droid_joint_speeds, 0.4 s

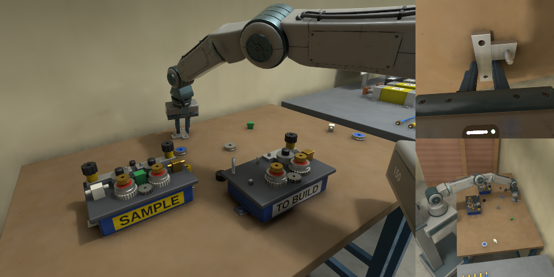R joints 16 80 -22 37 16 50 25, 761 -321 16, 19 -23 -96, 77 63 0, 23. Torso joints 557. Base. Camera 345 397 359, 36 -83 -42, -92 -38 -5

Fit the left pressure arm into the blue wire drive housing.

[-0.04, -0.21, 0.04, 0.33, -0.01, -0.12, -0.16, 1.00, 0.000, 0.000, 0.000, 0.000]
